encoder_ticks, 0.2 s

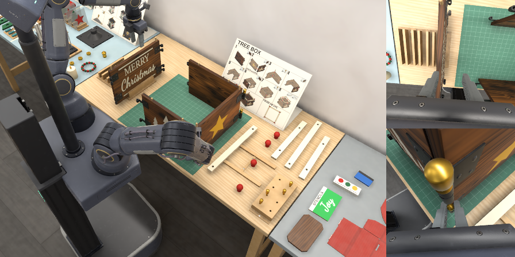R joints 64 36 27 120 17 24 -123, 370 -292 92, 30 53 -79, 88 -48 1, 13. L joints -7 22 -4 89 -20 72 18, 480 241 317, 0 0 -100, 13 -99 0, 46. Torso joints 587. Base. Camera -237 -948 1313, 43 48 -77, 75 -66 1
2780,2455,2352,3413,2239,2322,654,13,1967,2297,2005,3056,1825,2862,2250,46,587,0,0,2048

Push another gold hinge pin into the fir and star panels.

2782,2482,2348,3407,2232,2304,645,0,1967,2297,2005,3057,1825,2862,2250,46,587,0,0,2048
